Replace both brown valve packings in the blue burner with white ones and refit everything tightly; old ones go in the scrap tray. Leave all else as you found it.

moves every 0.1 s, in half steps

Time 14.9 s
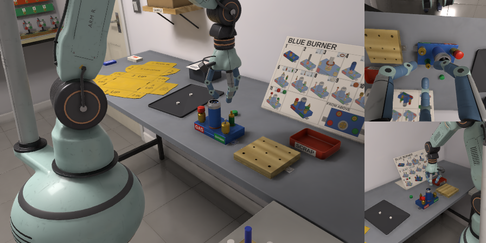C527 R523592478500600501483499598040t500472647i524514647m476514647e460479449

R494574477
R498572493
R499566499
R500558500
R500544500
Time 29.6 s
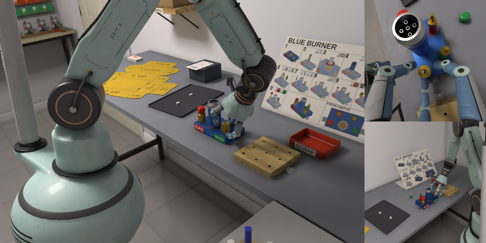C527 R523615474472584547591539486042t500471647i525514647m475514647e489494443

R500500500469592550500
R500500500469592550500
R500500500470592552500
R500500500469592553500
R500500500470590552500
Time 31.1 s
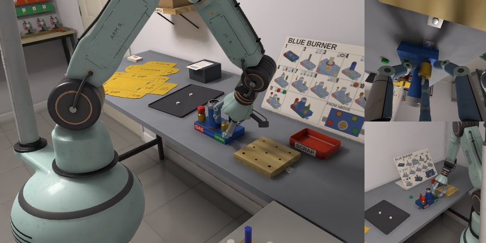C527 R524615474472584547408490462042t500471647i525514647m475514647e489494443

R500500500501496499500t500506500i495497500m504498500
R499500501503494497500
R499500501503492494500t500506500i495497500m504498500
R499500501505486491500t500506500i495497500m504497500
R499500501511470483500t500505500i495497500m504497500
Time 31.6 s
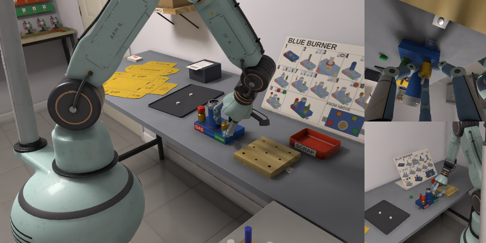C527 R523615474472584547412497453028t500479647i520512648m480511647e489494443

R501500501515454473500t500505500i499499499m505497500
R501500501522434463500t500500499m502499500
R500500503527418454500t500504498i494494497m505498498
R500500500531410450500t500507497i489491495m508496496
R500500500531410450500t500508497i489490495
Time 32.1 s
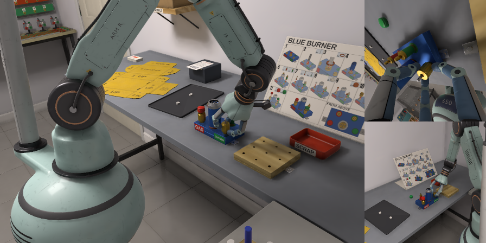C527 R523615474472584547468538413025t500480647i518513647m483509646e489494443

R500500503530410448500
R500500503531408447500t500507497i493491497m505499498
R499498501533408448500t500508497i493490497m506498498
R500498500531410450500t500507497i495491497m505498498
R500500500533408448500t500506498i496494498m504499499
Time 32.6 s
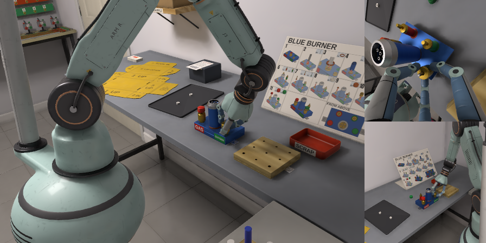C527 R523615474472584547560553440024t500480647i518508647m481509646e488494444

R500500500533408448500t500506497
R500502500533408448500t500507497i494498498m507499498
R501502501531408447500t500508496i493498497m509499497
R501502501530410448500i491497496m510500497
R501502501531410450500i491495496m510502498
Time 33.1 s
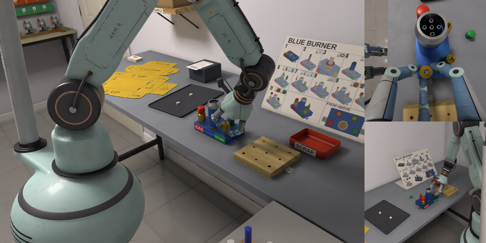C527 R523615474472584547595518525024t500482646i518511647m480505645e488494443

R503500503533408448500i491493496m510504499
R502500504533408448500i491492495m511505499
R502500504531408447500
R502500504531408447500
R500502503533408448500
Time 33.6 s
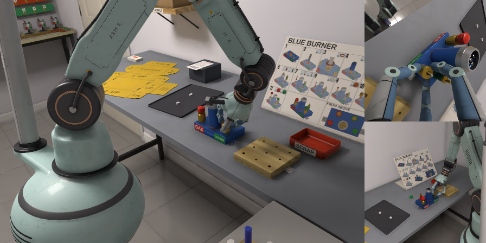C527 R523615474472584547548470582024t500482646i518511647m484512646e488494443

R500504503533408448500t500506498m506496497
R502504504531410450500
R502502504530408448500
R500504506531408447500
R500504506530414451500m507494496
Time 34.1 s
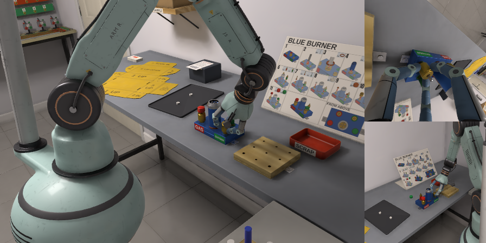C527 R523615474472584546455446571024t500481646i517510647m483512647e488494443

R500502506521444470500
Ri493496497m508494496
hold
hold
R499502504501502501500t500503499i496498499m504497498
R499502504500504503500t500499500i500499500m501500500
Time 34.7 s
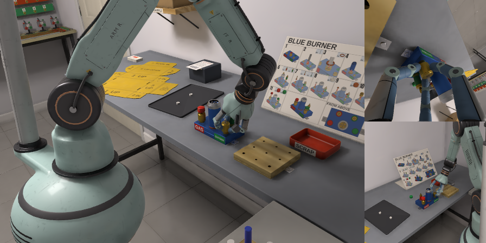C527 R524615474472584547432448553025t500480646i517509647m481512647e488494443

R500502503497510506500t500498500i502501500m498501500
R500502503496518510500t500496500i504502500m496502500
R499502501492530517500t500493500i507505499m493503499
R500502500486546526500t500492501i507505500m495502500
R500500500478566537500i504503500m497501500
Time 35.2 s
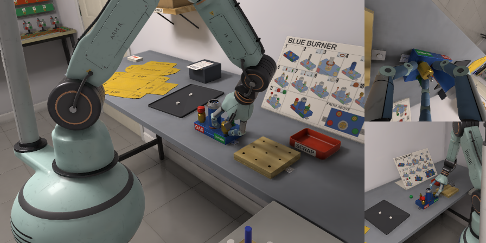C527 R524615474472584547460445573040t500472646i525513646m476514647e489494443

R500500500471582547500t500498500
R500500500470590552500
R500500500470592552500t500501500
R500500500470590552500
R500500500469592553500
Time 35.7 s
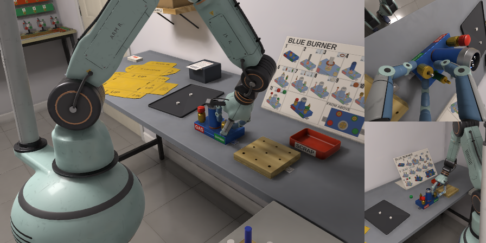C527 R524615474472584547551471581041t500471647i525514646m475514647e489494443

R500500500470590552500
R500500500470592552500
R500500500469592553500
R500500500470590552500
R500500500470590552500
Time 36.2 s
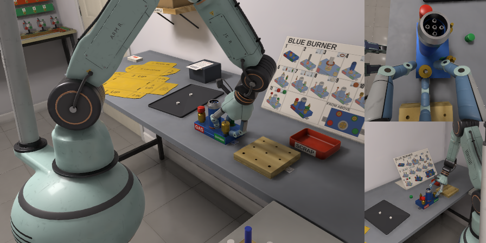C527 R524615474472584547596520522041t500472647i525514646m475514647e489494443

R500500500469592553500
R500500500469592553500
R500500500467592552500
R500500500469590550500
R500500500470590552500
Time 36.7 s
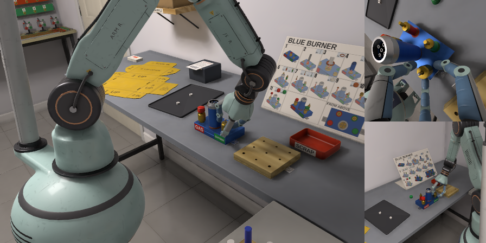C527 R524615474472584547549555432041t500472647i525514646m475514647e489494443

R500500500470592552500
R500500500469590550500
R500500500469590550500
R500500500470590552500
R500500500470590552500
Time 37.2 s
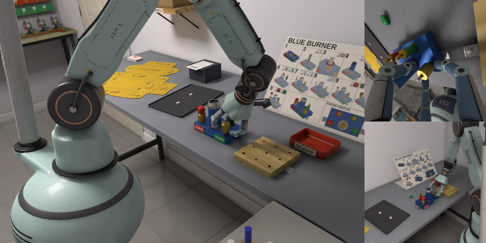C527 R524615474472584547456532416041t500472647i525514646m475514647e489494443

R500500500470592552500
R500500500469592550500
R500500500470586549500
R500500500481554532500
hold
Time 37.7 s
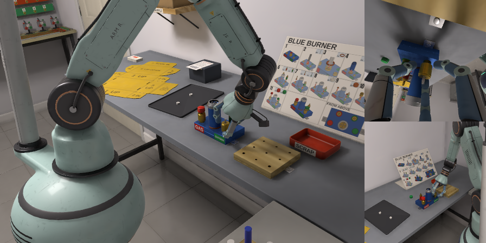C527 R524615474472584547408491461041t500472647i525514646m475514647e489494443

hold
hold
R499500501501498499500t500505500i496498500m505497500
R499500501503496497500
R499500501503492494500t500505500i496498500
R500500500505484491500t500505500i496498500m505497500
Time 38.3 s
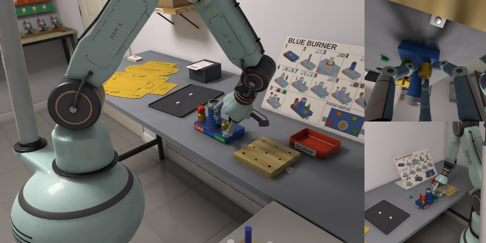C527 R523615474472584547409493459032t500476647i522512646m480512647e489494443

R500500500510470484500t500505500i496498500m505497500
R500500500514456474500t500505500i498499500m505497500
R501500501522436463500t500503500i501500500m500500499
R500500500527418454500t500503498i495496498m506497497
R500500500531410450500t500506496i491492495m509495495
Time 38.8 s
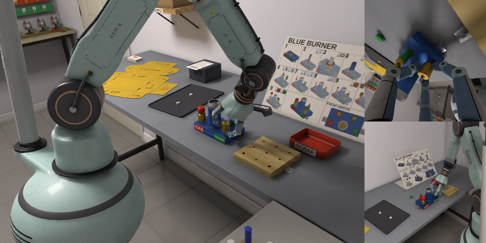C527 R523615474472584547442525422027t500480647i520513647m482510647e489494443

R500500500531408450500m510495496
R501500501531408447500t500507497m508496497
R500498503531410447500i493493497m507498497
R500498500531410450500
R500500500531408450500i495493498m508497497
